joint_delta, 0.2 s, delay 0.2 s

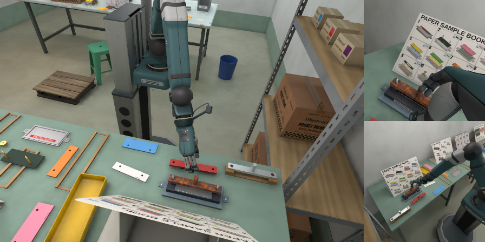R joints 63 28 118 -8 32, 342 -486 121, 36 1 -93, 3 -100 0, 44, tips 15 17 124, 24 76 125, 7 76 125. Torso joints 667. Base. Camera 354 -946 740, -12 72 -68, 97 22 7

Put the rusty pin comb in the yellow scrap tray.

R513589402506504499t500501500i500500500m500500500 B500500500
